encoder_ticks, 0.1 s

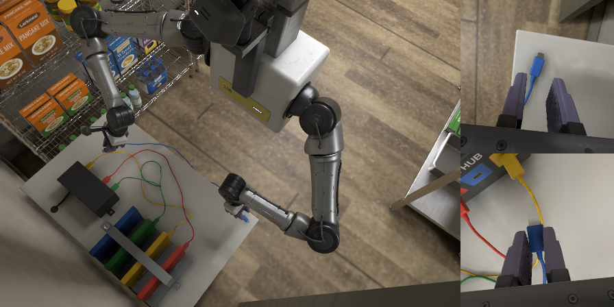R joints 77 66 -116 122 -149 64 -80, 434 -351 89, 44 -17 -88, -36 -93 0, 17. L joints 38 41 -80 127 40 -114 171, 298 199 55, 0 37 -93, 100 -1 0, 26. Torso joints 452. Base. Camera 629 298 1267, -37 -21 -91, -63 78 7
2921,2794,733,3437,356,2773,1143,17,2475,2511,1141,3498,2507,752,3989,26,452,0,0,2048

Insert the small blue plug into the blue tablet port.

2942,2766,715,3399,368,2700,1045,0,2472,2511,1146,3498,2511,753,3998,26,451,0,0,2048
